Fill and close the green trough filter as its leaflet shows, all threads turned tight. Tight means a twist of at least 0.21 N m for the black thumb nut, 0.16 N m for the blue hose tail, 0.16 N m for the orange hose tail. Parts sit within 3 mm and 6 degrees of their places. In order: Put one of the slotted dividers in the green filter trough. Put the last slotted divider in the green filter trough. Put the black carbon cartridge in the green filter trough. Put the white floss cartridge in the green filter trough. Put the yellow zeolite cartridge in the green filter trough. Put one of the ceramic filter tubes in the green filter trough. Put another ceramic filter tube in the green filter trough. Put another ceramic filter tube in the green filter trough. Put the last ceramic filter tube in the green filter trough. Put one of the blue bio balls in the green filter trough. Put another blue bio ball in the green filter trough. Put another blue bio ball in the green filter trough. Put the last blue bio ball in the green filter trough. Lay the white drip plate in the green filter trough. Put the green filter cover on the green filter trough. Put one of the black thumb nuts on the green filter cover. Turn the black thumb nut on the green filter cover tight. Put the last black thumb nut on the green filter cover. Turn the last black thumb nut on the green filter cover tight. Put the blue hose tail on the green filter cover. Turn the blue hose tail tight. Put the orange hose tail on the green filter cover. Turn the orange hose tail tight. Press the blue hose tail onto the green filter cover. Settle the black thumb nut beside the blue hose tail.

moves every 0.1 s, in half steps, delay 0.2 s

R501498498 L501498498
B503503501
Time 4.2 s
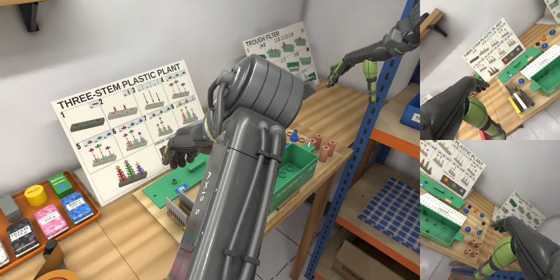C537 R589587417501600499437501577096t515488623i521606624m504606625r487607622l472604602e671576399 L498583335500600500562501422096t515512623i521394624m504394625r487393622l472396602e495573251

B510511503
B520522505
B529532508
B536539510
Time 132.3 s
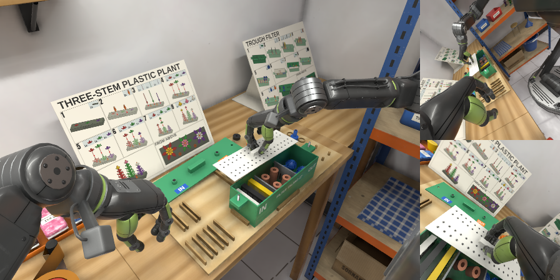C537 R532624403500600499431501572007t515536624i523558625m506557625r491540559l479540553e625579399 L474604320500600500427500432019t515470624i524436626m506435626r490460566l479461560e449562231

Rt501520493i498491497r499501499l500501499
hold
hold
Rr500502499l500501499
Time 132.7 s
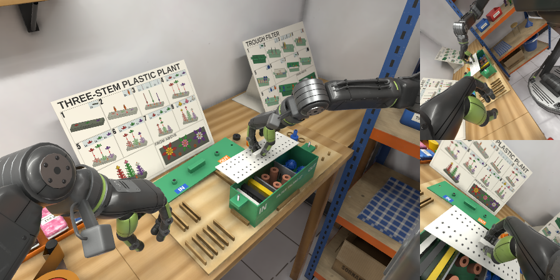C537 R533625403501600498431502572007t515536624i524558625m506557625r490542557l479541552e626579399 L474604320500600500427500432019t515470624i524436626m506435626r490460566l479461560e449562232

R502496496
hold
R501496498
hold
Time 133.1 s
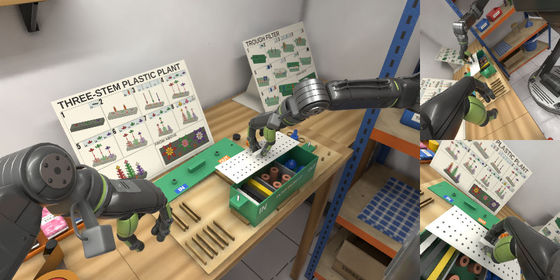C537 R533625402501600498431502572007t515536624i524558625m506557625r490543556l478542551e626579399 L474604320500600500427500432019t515470624i524436626m506435626r490460566l479461560e449562232

hold
R524500477500498500500
R545502454501496498500
R554506445501494498500
R547514450
R528522470498498499500
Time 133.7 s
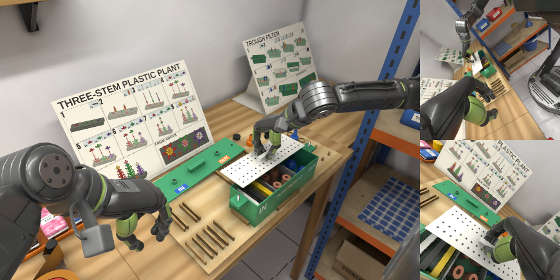C537 R537625398501600498430502571007t515536624i524558625m506557625r490543556l478542551e630578398 L474604320500600500427500432019t515470624i524436626m506435626r490460566l479461560e449562232

R510524490
R501516498
hold
hold
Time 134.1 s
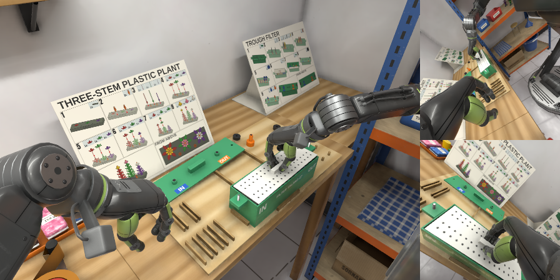C537 R544629391502600498428503570007t515536624i524558625m506557625r490543556l478542551e635579396 L474604320500600500427500432019t515470624i524436626m506435626r490460566l479461560e449562232

hold
R503508499
R503516499
R501512498
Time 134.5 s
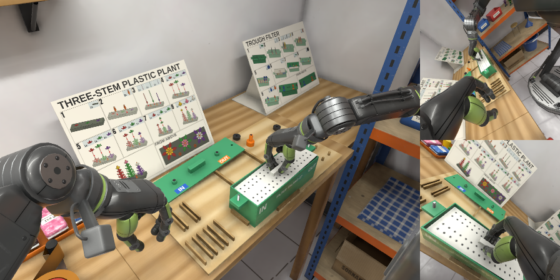C537 R544630391502600498428503570007t515536624i524558625m506557625r490543556l478542551e635579396 L474604320500600500427500432019t515470624i524436626m506435626r490460566l479461560e449562232

Rt500519493m499489495
hold
R503498499
Rt500515495i499493498m500492496
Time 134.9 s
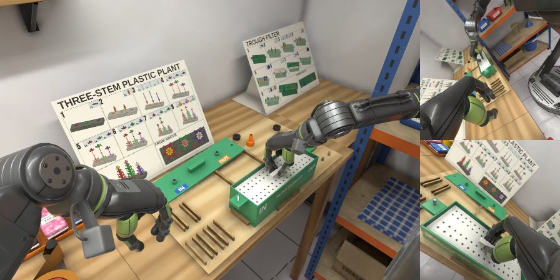C537 R543633391502600498428503570007t515536624i524558625m506557625r490543556l478542551e635580396 L474604320500600500427500432019t515470624i524436626m506435626r490460566l479461560e449562232

Rt500505499i500498500m500497499
R503496499t500499500i500501500m500501500
Rt500497500i500503500m500503500
R500494500t500495500i500505500m500505500
R491474504t500491500i500509500m500510500r500498504l500498503
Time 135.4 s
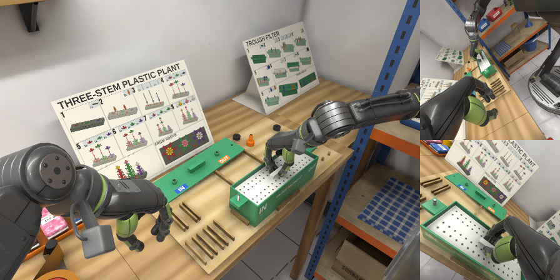C537 R544632391502600498428503570009t516534625i524559626m506558625r490543556l478542551e635580396 L474604320500600500427500432019t515470624i524436626m506435626r490460566l479461560e449562232

R475458509t500493500i500507500m500508500r500499503l500499503
R437466520500498500500r500498507l501498506e438500521
R401484533r500499504l500499504e401510524
R383494539502498501500l500500503e390516518
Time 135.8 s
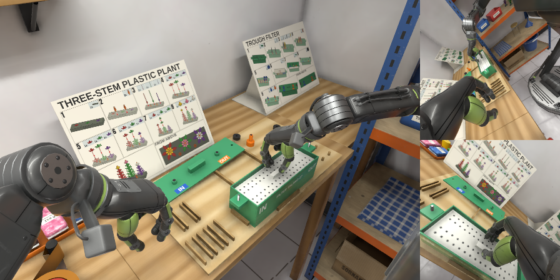C537 R541628392502600498428503570025t515527625i524567626m506567625r490542558l478541553e633579397 L474604320500600500427500432019t515470624i524436626m506435626r490460566l479461560e449562232

R382498541501498503500r500500502l500500502e395514509
R385500540e394510502
R386504539501498503500r500500502e394508495
R389516538r500500502l501500501e398510486
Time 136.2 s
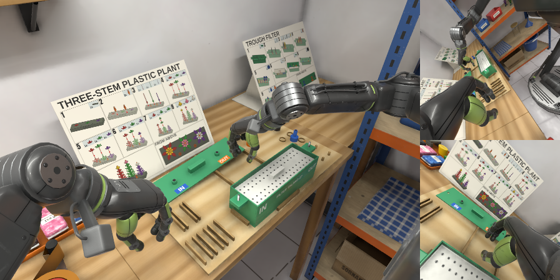C537 R518626400502600498427503568028t515525625i524568626m506568625r490541563l478540557e611582401 L474604321500600500427500432019t515470624i524436626m506435626r490460566l479461560e449562232

R397530535501498503500e405512478
R428544525r500499501l500499501
R463550514r500499501l500499501
R490534506
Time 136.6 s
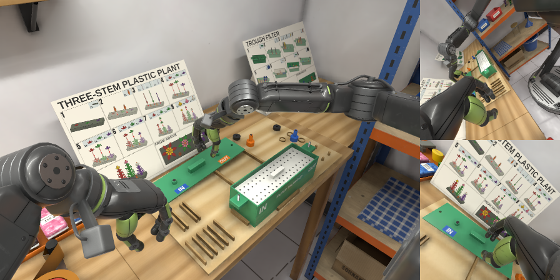C537 R493630408501600497426503567028t515525625i524568626m506568625r490541565l479540559e589583398 L474604320500600500427500432019t515470624i524436626m506435626r490460566l479461560e449562232

R501510503
hold
hold
hold
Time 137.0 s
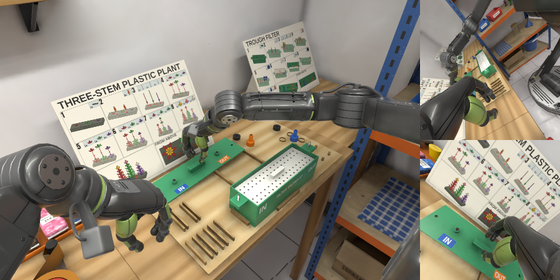C537 R488637410501600498426502567028t515525625i524568626m506568625r490540566l479539560e584586396 L474604320500600500427500432019t515470624i524436626m506435626r490460566l479461560e449562231

hold
R502500501
hold
hold
hold
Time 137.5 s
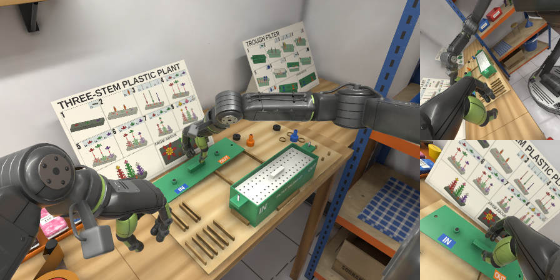C537 R488637411500600498426502567028t515525625i524568626m506568625r490540566l479539560e584586396 L474604320500600500427501432019t515470624i524436626m506435626r490460566l479461560e449562231

R501516498506508497500
R501534498511514492500
R501540498
R500532500
R503518499
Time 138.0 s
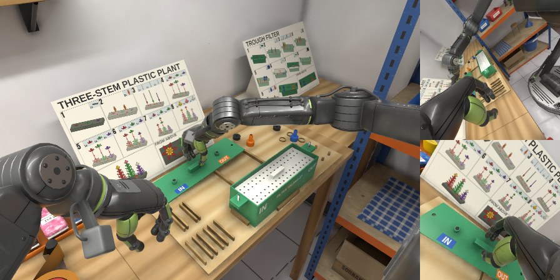C537 R488641411503600501430501571028t515525625i524568626m506568625r490540566l479539560e582588394 L474604320500600500427500432019t515470624i524436626m506435626r490460566l479461560e449562231

R504504500500500500500
hold
hold
Rt500506500i500494500m500496501
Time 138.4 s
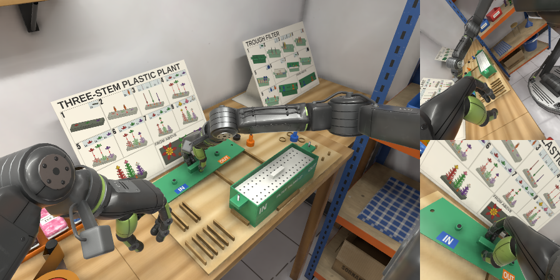C537 R488645411504600502430501572028t515525625i524568626m506568625r490540566l479539560e581590393 L474604320500600500427501432019t515470624i524436626m506435626r490460566l479461560e449562231

Rm500496500
Ri500493500m500495500
Rt500505500i500493500m500494500
Rt500502500i500493500
Rt499500500i500493500m500495500
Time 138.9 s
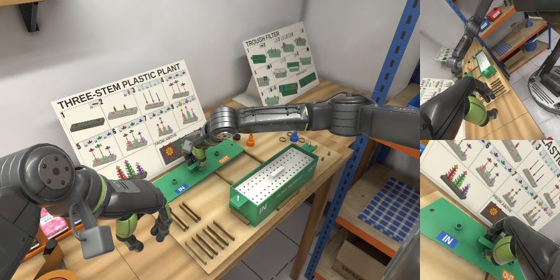C537 R488645411504600502430501572018t515530625i524563626m506564625r490540566l479539560e581590393 L474604320500600500427501432019t515470624i524436626m506435626r490460566l479461560e449562231

Ri499497499m500494500
hold
Rt500508498i499494498m500498499
Rt502521493i498488496m500494496r500501498l500501498
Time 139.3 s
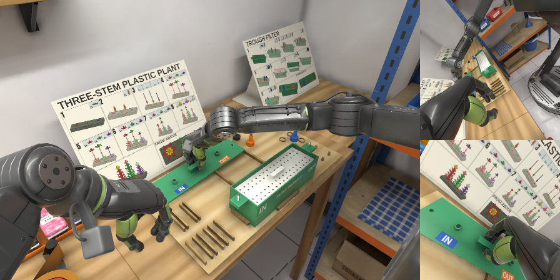C537 R488645411504600502430501572014t515529625i524558627m506558626r490540566l479539560e581590393 L474604320500600500427501432019t515470624i524436626m506435626r490460566l479461560e449562231

Rt503531488i497484494m499489493r500500497l501500497
Rt503534486i496482493m499487493l501500497
R503496499t503533486r500500497l501501497
R507474499r500500497l501500497
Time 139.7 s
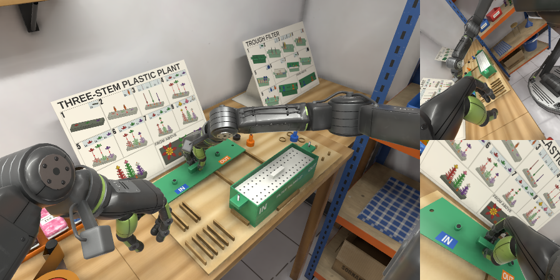C537 R488645411504600502430501572011t515531624i524557626m506557625r490540564l479539558e581590393 L474604320500600500427501432019t515470624i524436626m506435626r490460566l479461560e449562231

R519450499t504532486r500500497l500500498
R552436496499500502500i497481492r500500497l500500498e549472527
R588436488498500504500e585474532
R609440488496500503500m499486493r500501497l500501498e603476528
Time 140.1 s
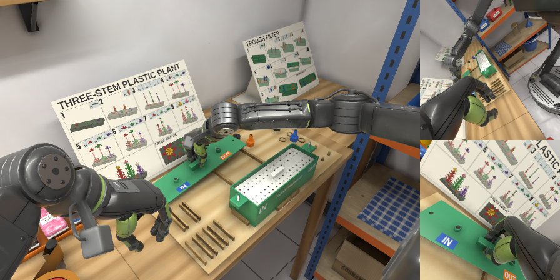C537 R489641411504600502430501572010t515532624i523557626m506557625r491540561l479539555e583588395 L474604320500600500427501432019t515470624i524436626m506435626r490460566l479461560e449562231

R611444487496500503500e605474520
R610446486496500503500
R605448486496500503500i496482492r499501499l500501499
R586456487
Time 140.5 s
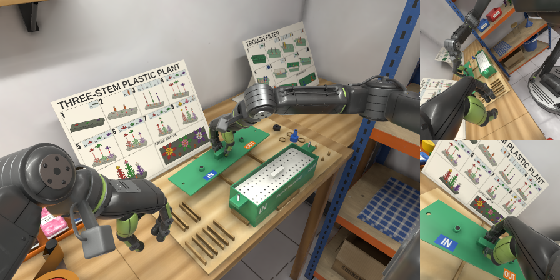C537 R510629408502600501430501572010t514532624i525556626m504557625r491541558l479540553e603583400 L474604320500600500427501432019t515470624i524436626m506435626r490460566l479461560e449562231

R565468489497500501500
R535482494i493484493m501486492r500501499l500501499
hold
hold
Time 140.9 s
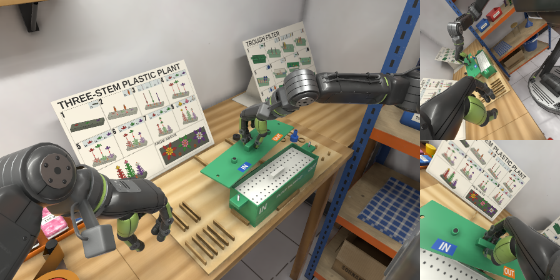C537 R528620406500600499431500572010t514531625i528554626m504557625r490542557l478541552e622578400 L474604320500600500427500432019t515470624i524436626m506435626r490460566l479461560e449562232

R500496500
hold
hold
Rt506532486r500501500
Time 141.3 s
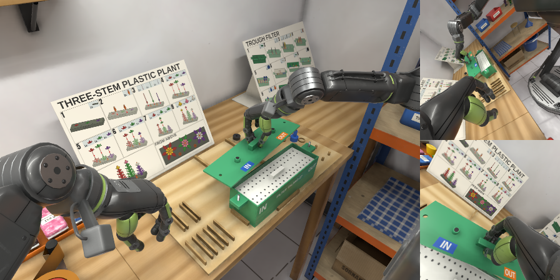C537 R529619406500600499430501572010t514532624i524556626m505558625r490542556l478542551e623577400 L474604320500600500427500432019t515470624i524436626m506435626r490460566l479461560e449562232

R504496497
hold
hold
hold
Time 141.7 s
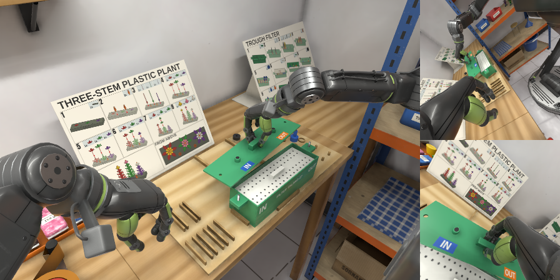C537 R530619406500600499430501572010t514532624i524556626m505558625r490543556l478542551e623577400 L474604320500600500427500432019t515470624i524436626m506435626r490460566l479461560e449562232

R518500480500502500500
R537502461499506502500
R547502450500508504500
R548504449501508503500
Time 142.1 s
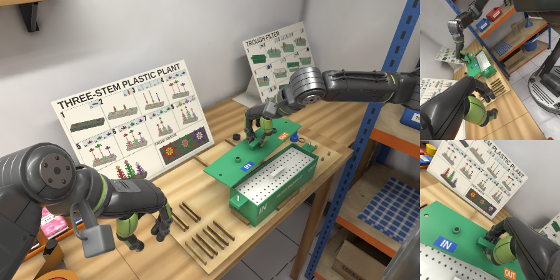C537 R531619404500600499431501572010t514532624i524556626m505558625r490543556l478542551e624577400 L474604320500600500427500432019t515470624i524436626m506435626r490460566l479461560e449562232

R542510452499508502500
R534512462499506502500
R519508478
R507502492t507532486i495482492
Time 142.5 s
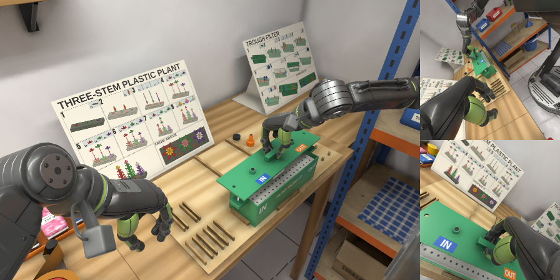C537 R541621394498600499435499576010t514532624i524556626m505557625r490543556l478542551e632578398 L474604320500600500427500432019t515470624i524436626m506435626r490460566l479461560e449562232

R502498496
hold
hold
Rt503532486i502480492m500490495
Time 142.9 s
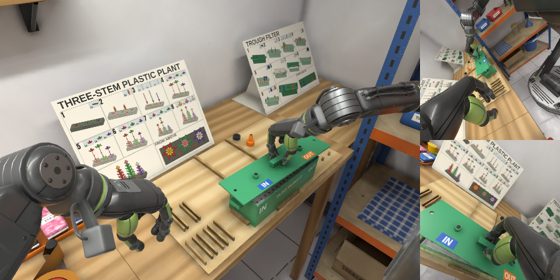C537 R543623391497600498436499577010t515532624i519557626m505556624r490543556l478542551e634578397 L474604320500600500427500432019t515470624i524436626m506435626r490460566l479461560e449562232

hold
R500498500t499532486i502479491m500492496
hold
R501498498
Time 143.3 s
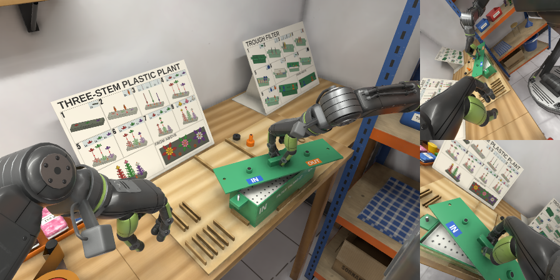C537 R543622391497600498436499577009t519532624i519558626m505554624r490543556l478542551e634578397 L474604320500600500427500432019t515470624i524436626m506435626r490460566l479461560e449562232

Rt500531486m500489494
hold
R502498496502492501500e507490499
R500500496506476501500i498481492
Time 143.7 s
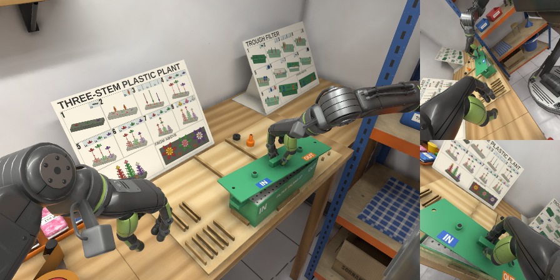C537 R543623391497600498436500577010t515532624i522557626m505557625r490543556l478542551e634578397 L474604320500600500427500432019t515470624i524436626m506435626r490460566l479461560e449562232

R502504496506472501500
R502512496504482502500
R502512496
hold
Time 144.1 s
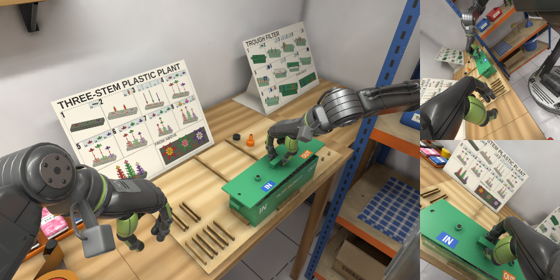C537 R543623391497600501427497568010t514532624i522557626m505557625r490543556l478542551e637576396 L474604320500600500427500432019t515470624i524436626m506435626r490460566l479461560e449562232

hold
R503506499
R504502500
hold
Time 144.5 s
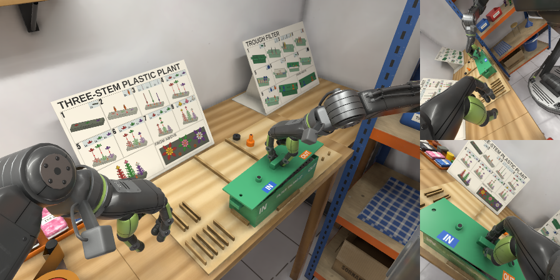C537 R543623391496600502425495566010t514532624i521557626m505557625r490543556l478542551e638576396 L474604320500600500427500432019t515470624i524436626m506435626r490460566l479461560e449562232

R502502501
R500502500
Rt501531487
R499502497
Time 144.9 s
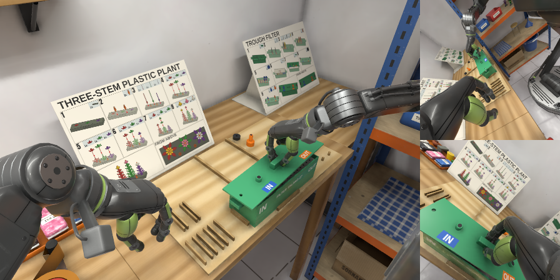C537 R543623391496600501425496566010t515532624i521557626m505557625r490543556l478542551e638576396 L474604320500600500427500432019t515470624i524436626m506435626r490460566l479461560e449562232

hold
R500502496
R501502494
R504502493
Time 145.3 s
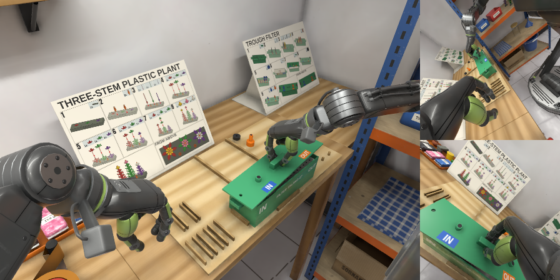C537 R542623391496600501425496566010t514532624i521557626m505557625r490543556l478542551e637576396 L474604320500600500427500432019t515470624i524436626m506435626r490460566l479461560e449562232

hold
R505502496
R505502498
R507502499
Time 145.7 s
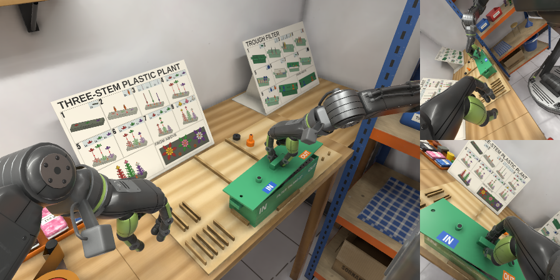C537 R542623391496600501425496566010t514532624i521557626m505557625r490543556l478542551e638576396 L474604320500600500427500432019t515470624i524436626m506435626r490460566l479461560e449562232

R506502501
R505502503
R503502504
R500502504
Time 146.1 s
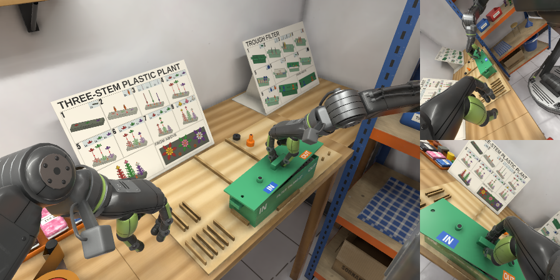C537 R543623391496600501425496566010t514532624i521557626m505557625r490543556l478542551e638576396 L474604320500600500427500432019t515470624i524436626m506435626r490460566l479461560e449562232

hold
R497502501
hold
R497502496
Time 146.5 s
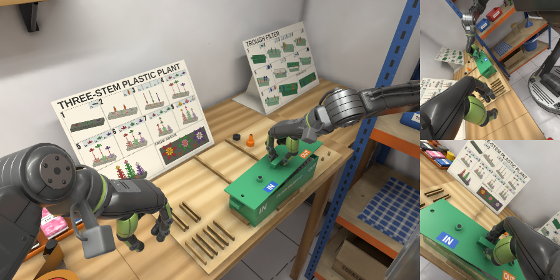C537 R543623391496600501425496566010t514532624i521557626m505557625r490543556l478542551e638576396 L474604320500600500427500432019t515470624i524436626m506435626r490460566l479461560e449562232

hold
R499502493
hold
R505502496
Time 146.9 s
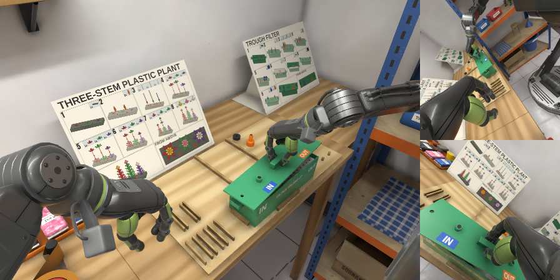C537 R542623391496600501425496566010t513532624i521557626m505557625r490543556l478542551e637577396 L474604320500600500427500432019t515470624i524436626m506435626r490460566l479461560e449562232

R505502498
R505504498
R504506500
R504508500
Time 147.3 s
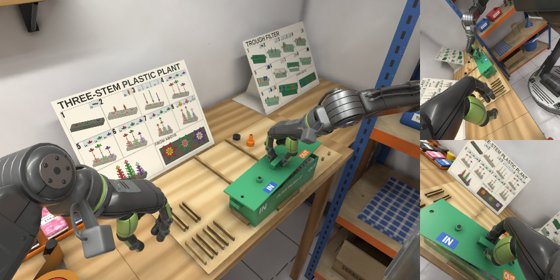C537 R542623391496600501425496566010t514532624i521557626m505557625r490543556l478542551e638576396 L474604320500600500427500432019t515470624i524436626m506435626r490460566l479461560e449562232

R503510499
hold
hold
R504506502
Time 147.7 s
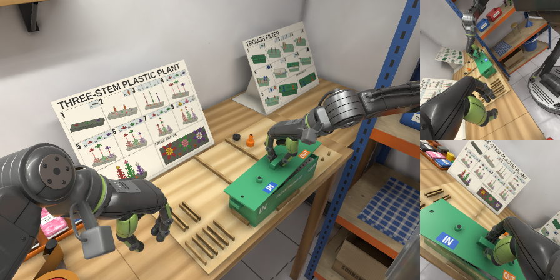C537 R542623391495600502425495566010t513532624i521557626m505557625r490543556l478542551e638577396 L474604320500600500427501432019t515470624i524436626m506435626r490460566l479461560e449562232

R503502504
hold
R500502500
R500502496
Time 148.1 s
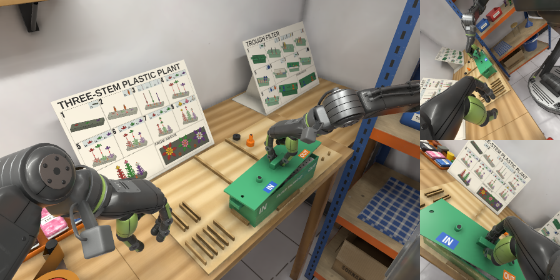C537 R542623391496600501425496566010t514532624i521557626m505557625r490543556l478542551e638576396 L474604320500600500427500432019t515470624i524436626m506435626r490460566l479461560e449562232

hold
R501502494
R502502492
R504502493
